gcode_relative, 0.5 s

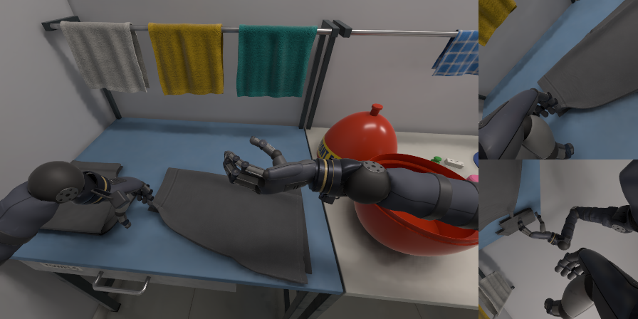R 448 -8 1064, 72 66 21, -61 74 -27, 50, tips 15 14 124, 21 79 125, 4 79 125, -13 80 122, -27 82 110. L 447 269 860, -8 3 -100, -95 31 9, 64, tips 15 -8 124, 21 -86 125, 4 -86 126, -13 -87 122, -27 -88 109. Base. Head 0 42. Camera 134 0 1328, 74 0 -67, 0 -100 0

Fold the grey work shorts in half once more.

T1 G91 G1 X15.3 Y-52.3 Z-58.4 A7.2 B49.3 C-12.9 S49.9
T2 G91 G1 X0.0 Y0.0 Z0.0 A0.0 B0.0 C0.0 S63.8
